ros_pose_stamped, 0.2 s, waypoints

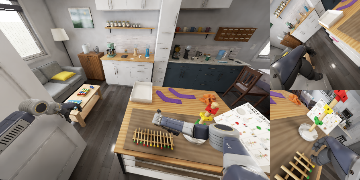R 487 -294 1013, 0 -15 -99, 3 -99 15, 17, tips 15 32 123, 24 64 125, 6 65 125, -10 40 65, -21 39 59. L 496 401 1212, 2 3 -100, -98 20 -1, 74, tips 15 -2 124, 24 -91 125, 7 -91 126, -10 -40 66, -21 -39 60. Base. Head 0 37. Camera 121 1 1710, 79 0 -61, 0 -100 0
right_pose: {position: {x: 0.4867, y: -0.2942, z: 1.0130}, orientation: {x: 0.997, y: 0.016, z: 0.000, w: 0.077}}
right_gripper: {position: 0.0173}
right_thumb: {thumb_x: 0.0154, thumb_y: 0.0322, thumb_z: 0.1234}
right_index: {index_x: 0.0236, index_y: 0.0635, index_z: 0.1247}
right_middle: {middle_x: 0.0064, middle_y: 0.0654, middle_z: 0.1246}
right_ring: {ring_x: -0.0100, ring_y: 0.0400, ring_z: 0.0652}
right_little: {little_x: -0.0211, little_y: 0.0390, little_z: 0.0590}
left_pose: {position: {x: 0.4960, y: 0.4009, z: 1.2118}, orientation: {x: -0.632, y: 0.775, z: 0.005, w: 0.017}}
left_gripper: {position: 0.0744}
left_thumb: {thumb_x: 0.0151, thumb_y: -0.0019, thumb_z: 0.1242}
left_index: {index_x: 0.0243, index_y: -0.0914, index_z: 0.1253}
left_middle: {middle_x: 0.0067, middle_y: -0.0911, middle_z: 0.1255}
left_ring: {ring_x: -0.0095, ring_y: -0.0399, ring_z: 0.0658}
left_little: {little_x: -0.0214, little_y: -0.0389, little_z: 0.0597}
base: {forward: 0.0000, left: 0.0000, turn_left: 0.000}
head: {pan: 0.001, tilt: 0.650}

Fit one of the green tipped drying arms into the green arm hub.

right_pose: {position: {x: 0.4816, y: -0.2675, z: 0.9655}, orientation: {x: 0.996, y: -0.041, z: -0.005, w: 0.082}}
right_gripper: {position: 0.0152}
right_thumb: {thumb_x: 0.0154, thumb_y: 0.0317, thumb_z: 0.1240}
right_index: {index_x: 0.0236, index_y: 0.0616, index_z: 0.1250}
right_middle: {middle_x: 0.0064, middle_y: 0.0614, middle_z: 0.1256}
right_ring: {ring_x: -0.0100, ring_y: 0.0400, ring_z: 0.0654}
right_little: {little_x: -0.0206, little_y: 0.0390, little_z: 0.0600}
left_pose: {position: {x: 0.4961, y: 0.4009, z: 1.2120}, orientation: {x: -0.632, y: 0.775, z: 0.005, w: 0.016}}
left_gripper: {position: 0.0739}
left_thumb: {thumb_x: 0.0152, thumb_y: -0.0015, thumb_z: 0.1242}
left_index: {index_x: 0.0242, index_y: -0.0916, index_z: 0.1253}
left_middle: {middle_x: 0.0066, middle_y: -0.0913, middle_z: 0.1255}
left_ring: {ring_x: -0.0096, ring_y: -0.0398, ring_z: 0.0658}
left_little: {little_x: -0.0216, little_y: -0.0389, little_z: 0.0593}
